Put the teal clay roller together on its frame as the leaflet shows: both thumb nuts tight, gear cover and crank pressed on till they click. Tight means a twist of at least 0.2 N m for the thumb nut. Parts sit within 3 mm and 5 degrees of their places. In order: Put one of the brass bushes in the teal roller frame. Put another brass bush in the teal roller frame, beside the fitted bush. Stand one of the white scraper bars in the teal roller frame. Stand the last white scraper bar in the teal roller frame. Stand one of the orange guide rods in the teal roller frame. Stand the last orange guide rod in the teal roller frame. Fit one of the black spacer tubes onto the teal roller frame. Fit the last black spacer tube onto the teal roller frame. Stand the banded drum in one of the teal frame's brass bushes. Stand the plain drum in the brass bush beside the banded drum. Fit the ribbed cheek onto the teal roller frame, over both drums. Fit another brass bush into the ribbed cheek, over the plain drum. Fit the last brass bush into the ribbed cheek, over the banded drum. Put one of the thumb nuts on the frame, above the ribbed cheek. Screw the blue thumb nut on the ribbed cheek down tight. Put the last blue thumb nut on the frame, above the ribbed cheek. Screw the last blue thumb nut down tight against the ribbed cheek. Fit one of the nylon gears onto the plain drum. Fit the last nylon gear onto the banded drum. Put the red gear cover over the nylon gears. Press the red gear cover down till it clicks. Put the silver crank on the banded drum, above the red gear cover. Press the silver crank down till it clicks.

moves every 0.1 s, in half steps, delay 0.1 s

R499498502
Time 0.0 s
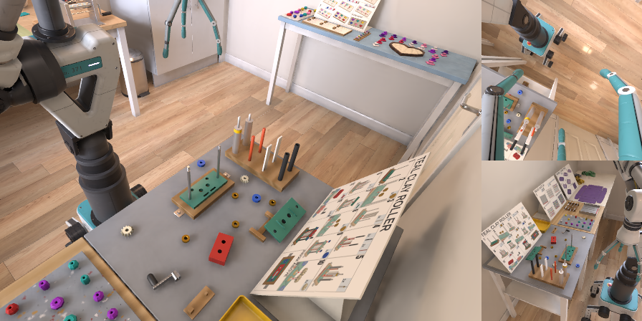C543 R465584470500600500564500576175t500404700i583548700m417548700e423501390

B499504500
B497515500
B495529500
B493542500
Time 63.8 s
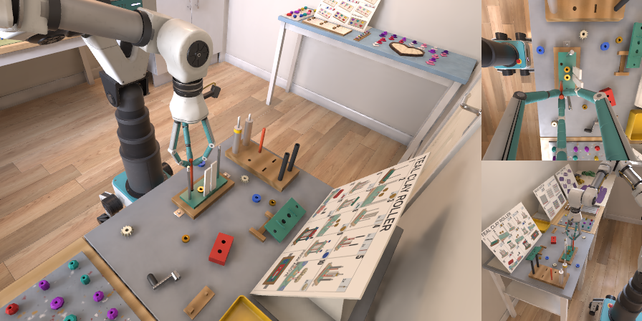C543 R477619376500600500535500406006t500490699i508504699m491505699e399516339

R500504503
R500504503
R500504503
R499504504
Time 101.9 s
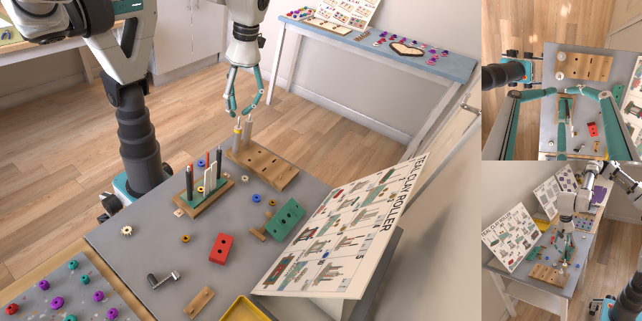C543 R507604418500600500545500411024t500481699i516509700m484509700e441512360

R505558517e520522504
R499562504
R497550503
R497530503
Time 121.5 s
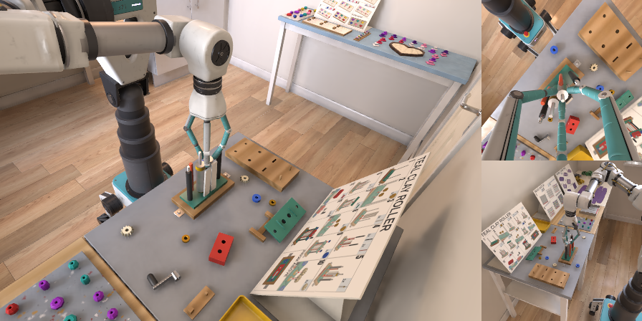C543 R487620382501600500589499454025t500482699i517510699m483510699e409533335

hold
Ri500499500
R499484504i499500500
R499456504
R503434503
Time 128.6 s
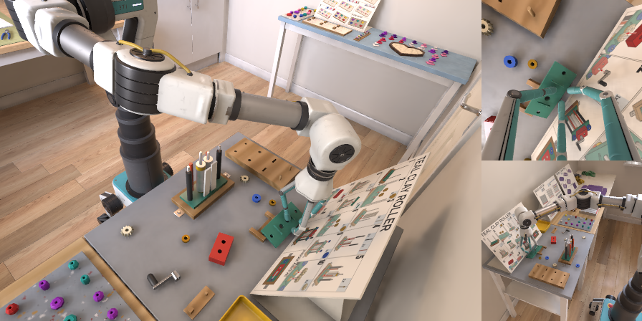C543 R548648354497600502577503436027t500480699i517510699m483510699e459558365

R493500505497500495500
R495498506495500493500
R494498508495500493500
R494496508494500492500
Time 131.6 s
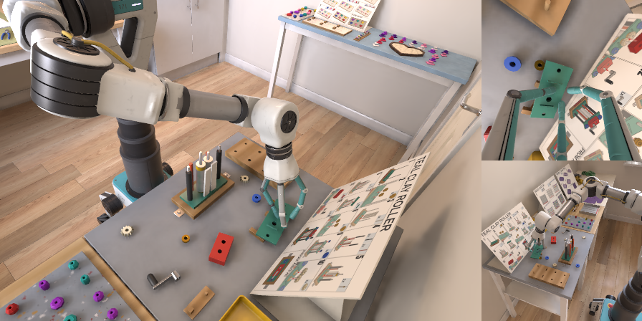C543 R541646356524595480573469439028t500479700i517510699m482510700e439549346

R471500482500500503500t500497501
R468500482500500503500t500498501
R470498486
R475498490500500503500
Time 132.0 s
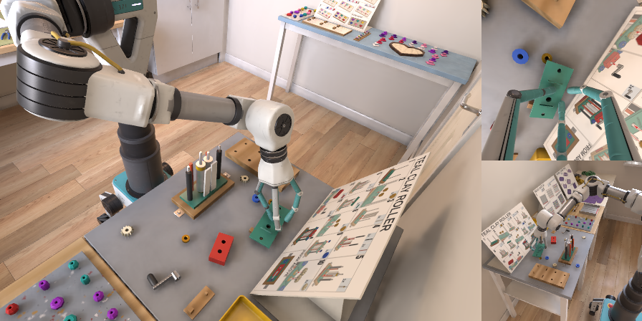C543 R536646353523595481573470438028t500479700i517510699m482510700e435549343

R485494493502500504500
R495490496505500507500
R503484497508500509500t500499500
R506480499510500513500
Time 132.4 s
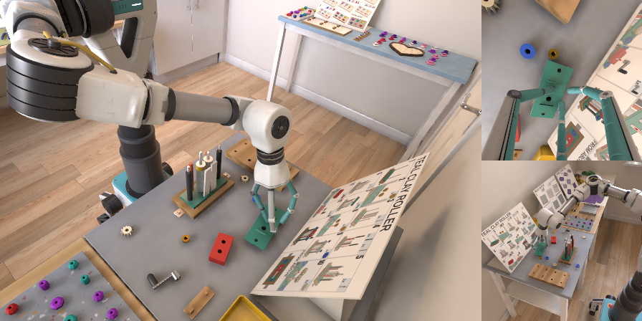C543 R534645352520597483574474438029t500478701i517510699m482510700e434548343

R506478499511500514500t500502499e523488516
R504482501510500513500
R503486503508500509500
hold
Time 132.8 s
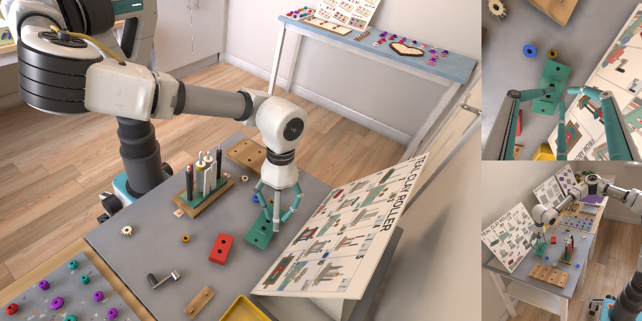C543 R535643352512599489575484436028t500480700i517510699m482510700e438546345

hold
hold
hold
R496498499502494504500t500495500i505503500m495503500
R494498498505488509500t500489500i510506500m490505500
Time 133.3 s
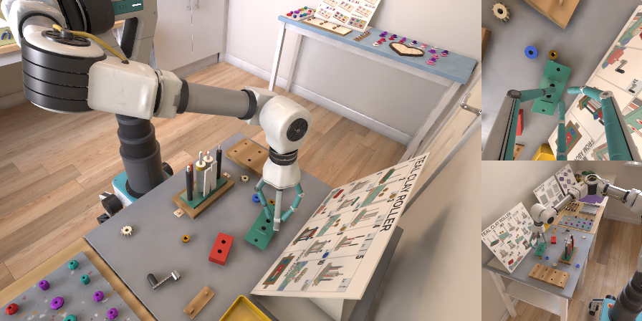C543 R535642352511599491577486438034t500476700i520512699m480512700e438546346

R490498497508482512500t500485500i514508500m487508500
R490500497510480513500t500484500i515508500m486508500
R488500498510480513500t500483500i515508500m485509500
R488498498510482513500t500483500i515508500m485509500
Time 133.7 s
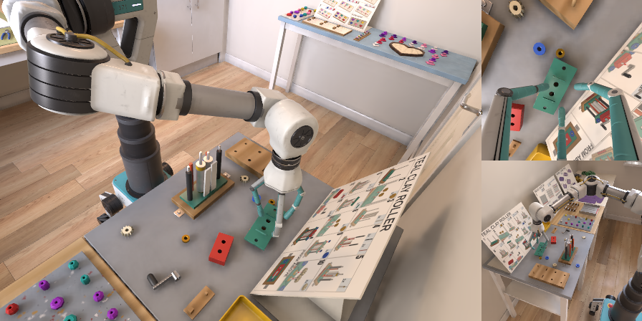C543 R533643351504600497583495445072t500457700i536521699m464521700e440548347

Ri511506500m489506500
hold
hold
hold
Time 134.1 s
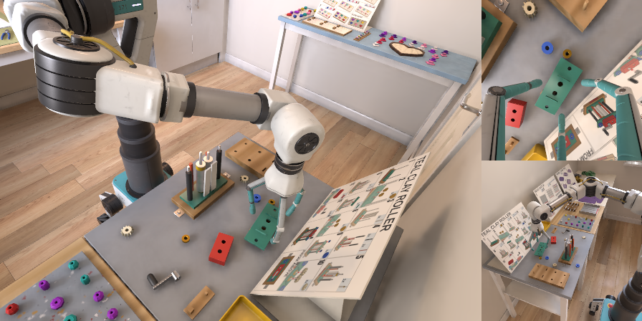C543 R531643351501600500586499449095t500446700i547527699m453527700e441549347

R500514503
R500530503
R499536502
R499530502
R500516503500500500500
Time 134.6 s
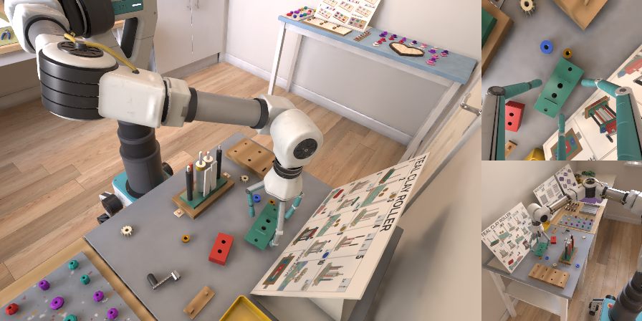C543 R531648351500600500586500449095t500446700i547527699m453527700e441552348

hold
hold
hold
R499498502
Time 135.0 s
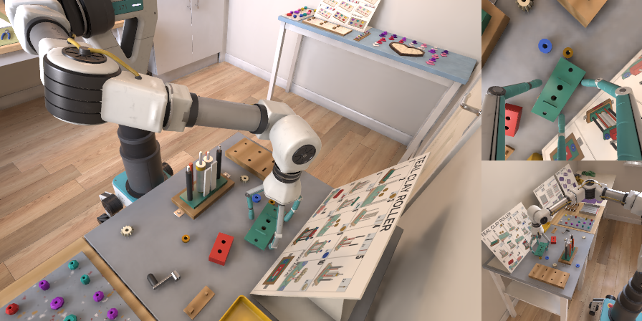C543 R532649351500600500586500449095t500446700i547527699m453527700e442552348

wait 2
Rt500503500i497499500m502499500
Rt500508500i492496500m507496500
Rt500501500i498499500m502499500
Rt500506499i492495499m508496499
Rt500503500i498499500m502499500
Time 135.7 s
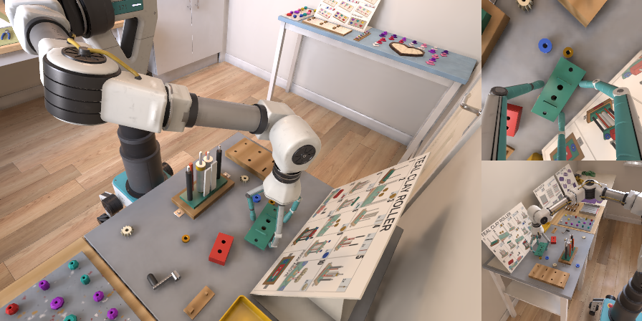C543 R531649351500600500586500449084t500451699i541524699m458524700e442552348

Rt500505500i496497500m504497500
Ri497498500m503498500
Rt500507499i492495499m509495499
R500494503t500510499i488493499m512492498
R500470503t500510499i490493499e503482503
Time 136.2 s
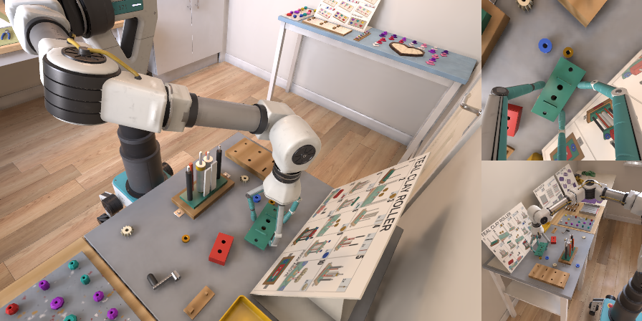C543 R531649351500600500586500449073t500455699i535522699m465522699e442552348

R499440504t500512499i493492499m506492499
R492404506t500509499i499493500m500495500
R483382512t500507499i502494500m498496500
R468374520499504502500t500506500i502495500m497497500e466432488
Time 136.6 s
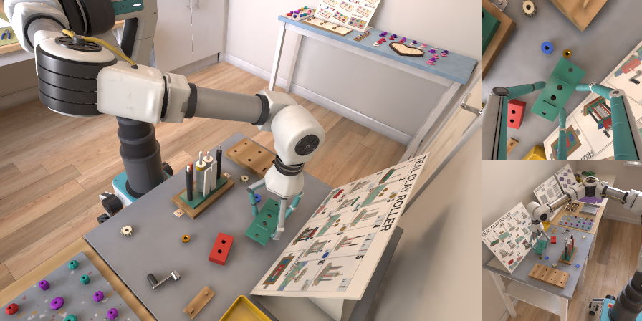C543 R531639351501600500586499449069t500455699i532522699m467521699e439545347

R454376532t500505500i502496500e456432485
R436386541500506503500t500505500i502497500m497498500
R424398549502508501500i502498500e435440478
R412414555502510501500t500505500i501499500m499499500e428444478
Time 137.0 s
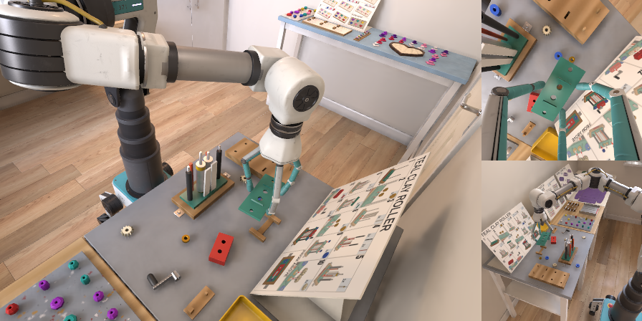C543 R521616357501600500584499446072t500454700i534521699m465522699e430533343

R402428560502510501500i499498500m502497500e424446479
R396442565500512503500t500506499i497496499m503496499
R390456568500512503500
R390472568500512503500t500505499i499497500m501497500
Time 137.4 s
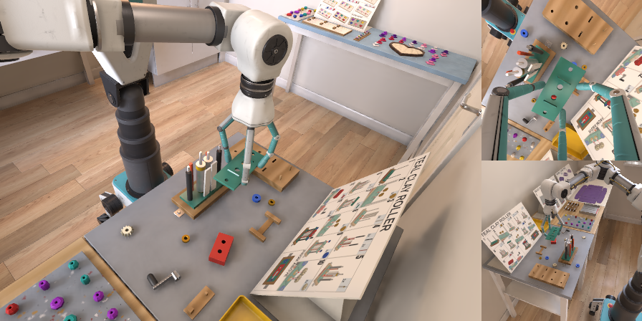C543 R503606368501600499581499441070t500454699i533521699m466522699e416524340

R397486563502510501500i501498500m499498500
R424502549502508501500t500504500
R454512532i501498500
R479512516i500497500m501497500
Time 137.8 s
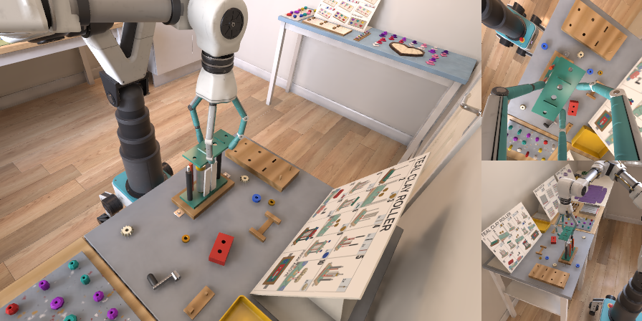C543 R490605376501600500578499437072t500454700i534522699m466522699e407523337

R494508508t500506500i498496500m502496500
Rm503496500e499496502
Rt500506499m502496499
Ri500497499m500497499
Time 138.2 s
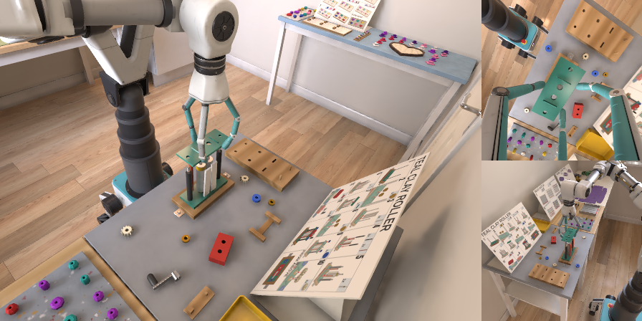C543 R488607377500600500577500437071t500454700i533521700m466522699e406523337

Rt500505500i501498500m499498500
R499500504t500504500
R499504504499502502500
R499508504i499497500
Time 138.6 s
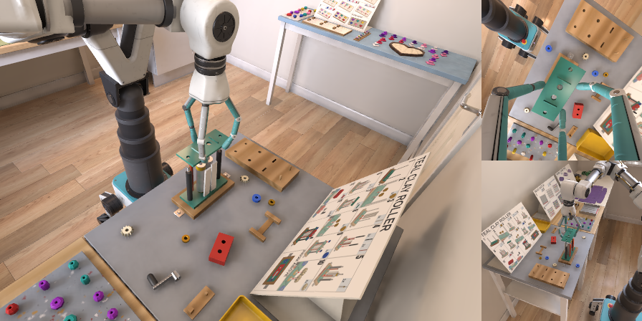C543 R488607377500600500577500437072t500454700i534522700m466522699e407523337

R499512504i500497500
R499516504
R499520504i501498500
R500520503m499498500
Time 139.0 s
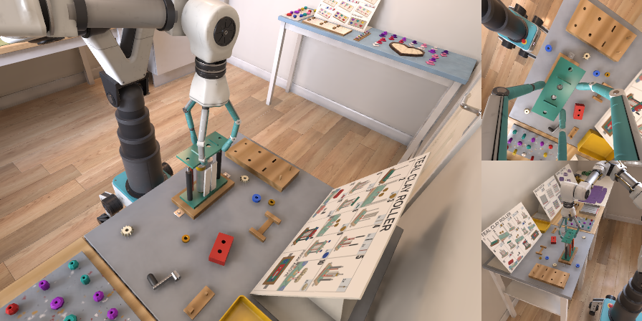C543 R488610377499600500577500436072t500454700i534522700m466522699e407524337

hold
hold
hold
hold
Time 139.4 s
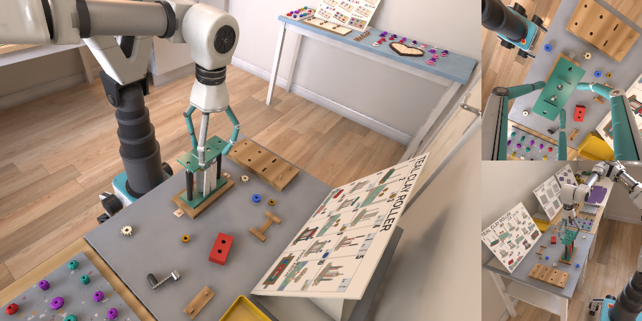C543 R488612377499600500577500436072t500454700i534522700m465522699e408525337

R497500503498500499500
R497504503
R497504503
R500504503
R500502503
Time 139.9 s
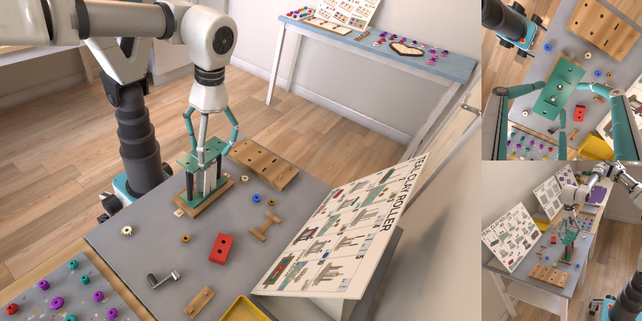C543 R488613377500600499577499436072t500454700i534522700m465522699e408525337

R500504503
R499504504
R499506504
hold
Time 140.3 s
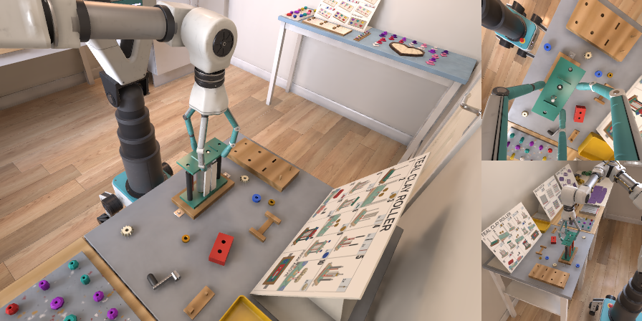C543 R488614377500600499577500436072t500454700i534522700m465522699e408526337

R500500503
hold
hold
R500504503
R500510503
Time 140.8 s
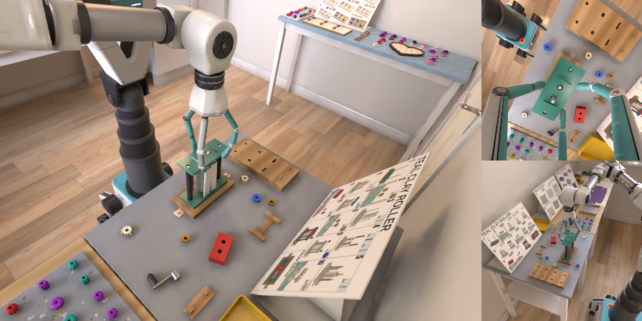C543 R488615377500600499577499436072t500454700i534522700m465522699e408526336

R500516503
R500516503
hold
hold
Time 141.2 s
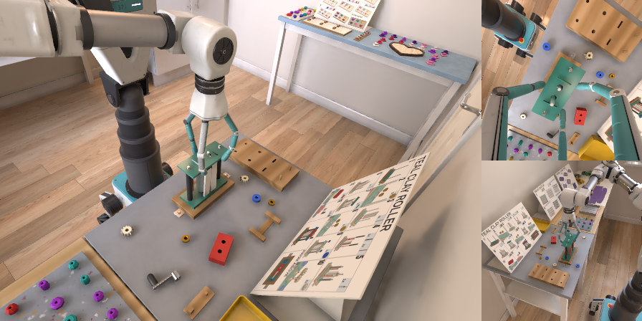C543 R488617377500600499577500436072t500454700i534522700m465522699e408528336

Ri498498499m502497499
R499502502t500505499i497497499m502496499
Rm502496500
Ri499497500
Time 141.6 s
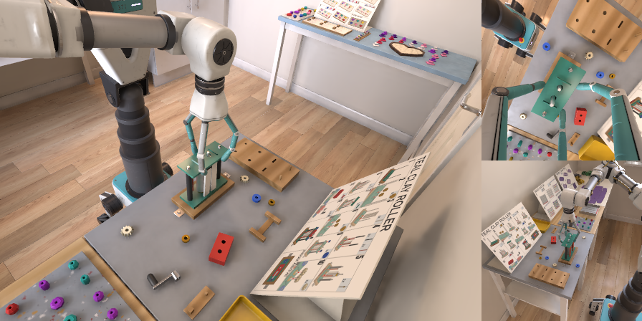C543 R488618377500600499577500436071t500454699i533522699m466522699e408528336

Rt500503500i499499500m501498500
Rt500500501i500501500m500500499
Rt500499501i501500500m499500500
Rt500498500i502501500m498501500
R499500504t500498499i503501500m497501500
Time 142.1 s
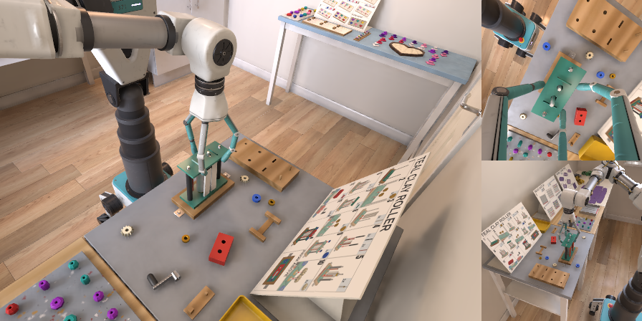C543 R488618377500600499577500436073t500453700i534523699m465523699e408528336

Rt500497500i503501500m497501500
Rt500495500i508503500m492503500
Rt500497500i508503500
Rt500499500m495502501
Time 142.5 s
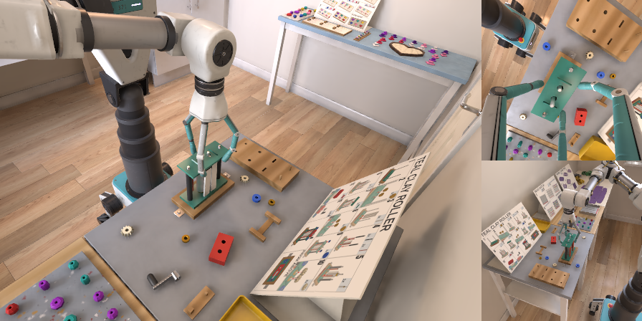C543 R488618377500600499577500436085t500448700i540525699m459525699e408528336

Rm498500501
R500488503
R500474503i501499501
R500454503
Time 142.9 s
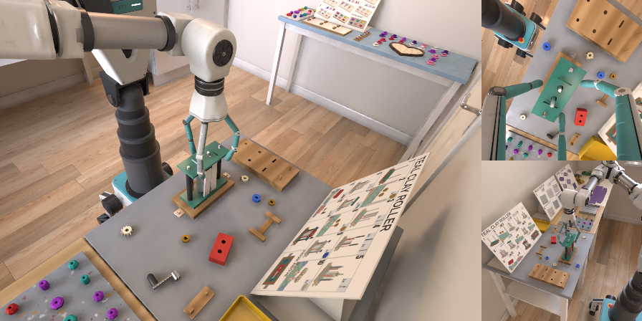C543 R488618377500600499577500436090t500448700i544526699m456526700e408528336

R500438503
R500434503e488468508
R500444503
R500460503
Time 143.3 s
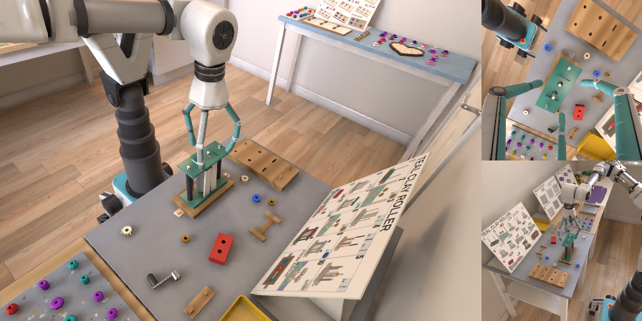C543 R488607377500600499577499436090t500448700i545525700m456526700e407523337

hold
hold
hold
hold
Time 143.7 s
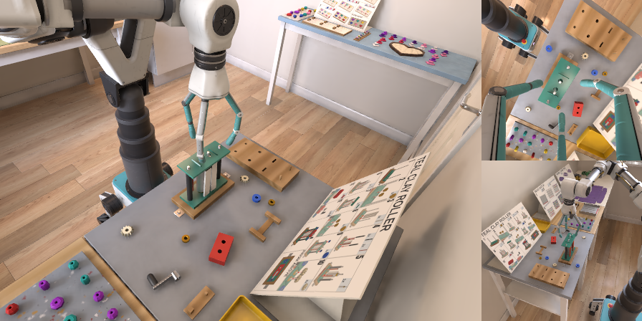C543 R488605377500600499577500436090t500448700i545525700m456526700e406521338

R499500502494500495500t500505500i495498500m504497500
R497504503489500488500t500510500i491495500
R496508505485502483500t500505500i496498500m504497500
R498510506484502479500t500505500i496497500m504498500
R499512504482502478500t500501500i499499500m501500500
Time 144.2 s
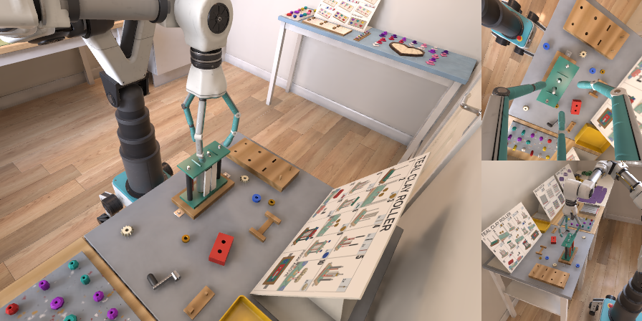C543 R488606377507600493576490436077t500456700i538522700m460523700e404522337

R497512503482502478500t500506499i493496499m506497499
R496510505485502480500t500501500i499500500m502499500
R496508505488500483500m502499500
R499506504492500488500i502501500
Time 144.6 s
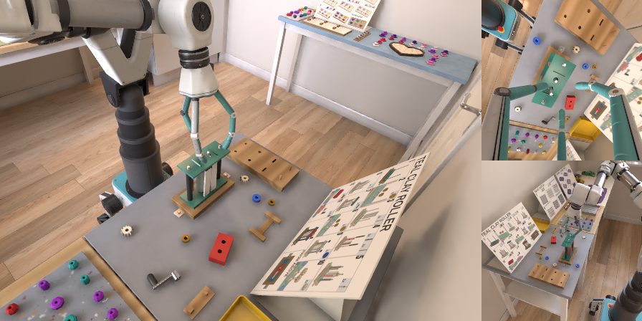C543 R489608376520596482573473437069t500459700i535520700m464521700e401523336

hold
hold
hold
hold
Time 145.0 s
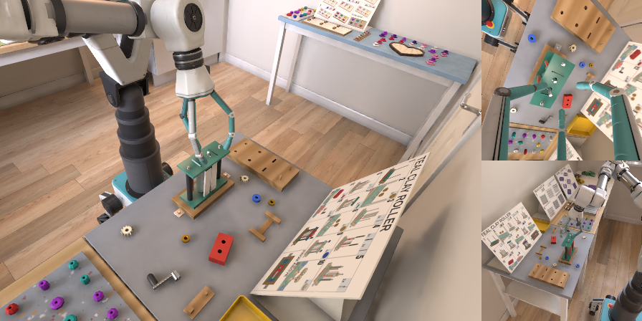C543 R489608376523595480572470437070t500459700i536521700m464521700e401524336

R500504503
R500510503
R499514504e497504497
R499516504
R499514504
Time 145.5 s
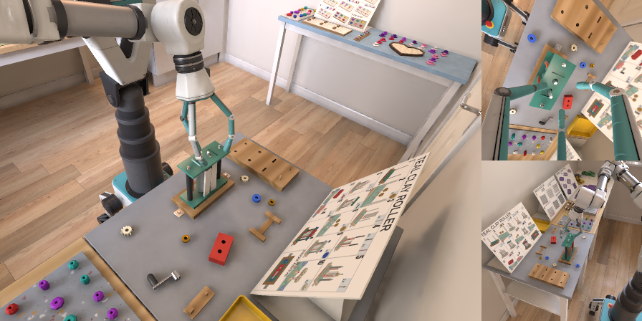C543 R489611376523595480572470437070t500459700i536521700m464521700e401524336

R500514503
hold
R500504503
hold
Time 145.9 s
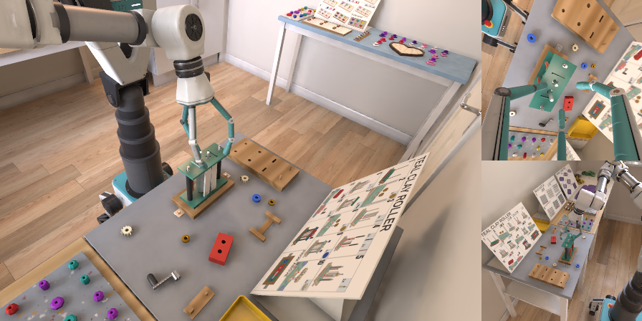C543 R489613376523595480572470437070t500459700i536521700m464521700e402525336

hold
R500502503
R500506503
hold
hold
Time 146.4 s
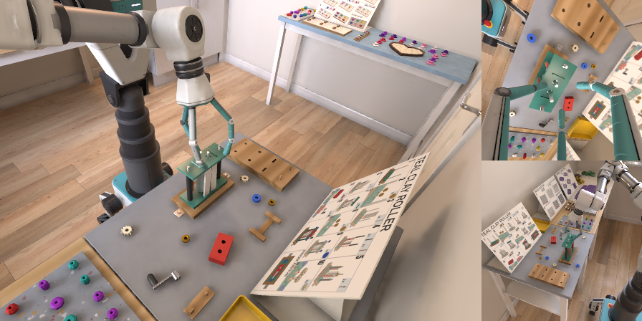C543 R489613376523595480572470437069t500459700i536521700m464521700e402526335

hold
R499480502t500499500
R500458503
R500440503
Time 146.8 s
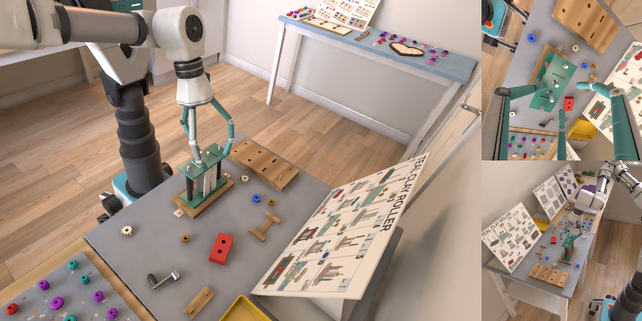C543 R489610376522595481572470437070t500458700i536521700m464521700e401524336

R499440504
R499458504
hold
hold
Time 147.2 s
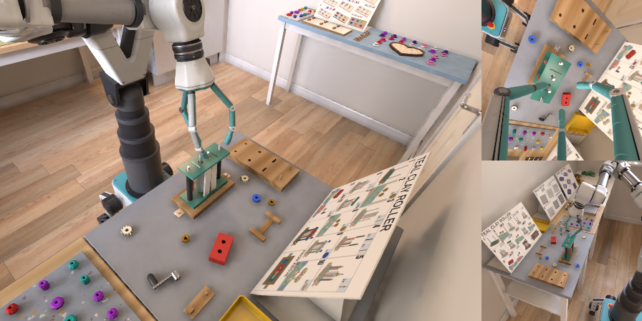C543 R489603376523595480572470437070t500458700i536521700m464521700e400521337

R500496503
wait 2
R497488495500500503500t500506500i495497500m505497500
R494480482503502505500t500511500i490494500m510494500
R486484447508502509500t500512500i489494500m510494500e458508492
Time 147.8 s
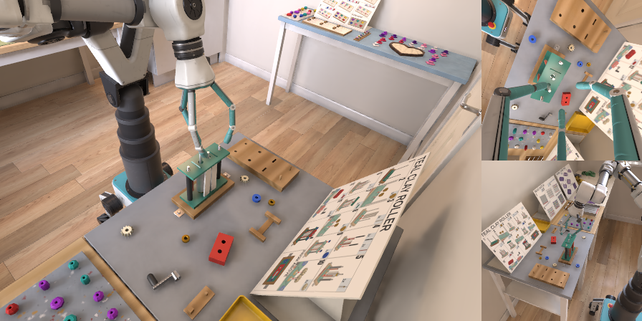C543 R489602375522596481572471437063t500462700i533519700m467519700e399520337

R478500415514504514500t500512500i489494500m511494500e442518486
R473522390518504520500t500503499i496498499m504498499
R471540384519504521500t500507498i491495497m509495497
R471562389518504520500t500504500i497498500m503498500
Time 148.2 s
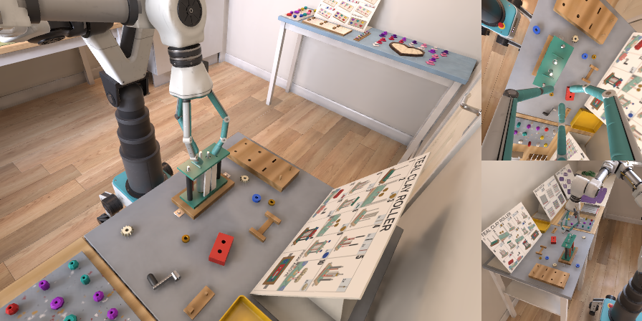C543 R485604361513598489573483434038t500474699i522513699m478513699e390525334

R473580400515504517500t500503500i497498500m503498500
R476600421511502514500t500499501i502501502m498501502
R482614439508502512500t500501500i498499500m502499500e504550488
R489624460t500506499i493496498m507496498
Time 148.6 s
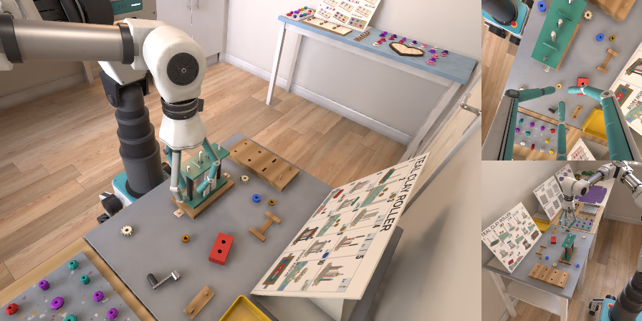C543 R479618345503600498573497432031t500477699i519511699m481511699e388534331

R493626477502500504500t500501500i498499500m502499500
R495610491t500498501i503502501m497501501
R498586499
R500550503
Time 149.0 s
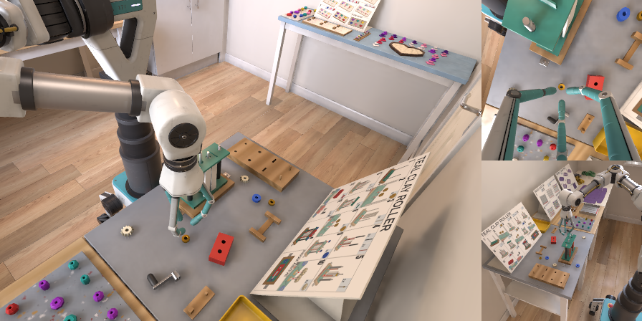C543 R478641340499600500573501431029t500478700i518511699m482510699e391543330

Rm499501500
hold
hold
hold
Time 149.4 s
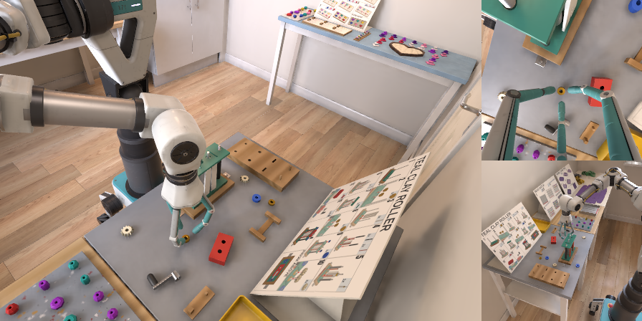C543 R478644341500600500573500431031t500478700i519511699m481511699e391544330

R499514502500502500500
R497530500e506510499
R497536500
R499530502
